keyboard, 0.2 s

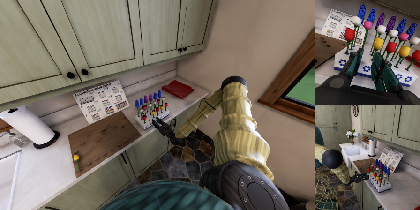R -14 680 602, -64 4 77, 77 0 64, 32. Base. Camera 770, 0 64 77, 100 0 0

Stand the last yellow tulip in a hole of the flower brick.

> a24 r1 s38 k3 l2 z3
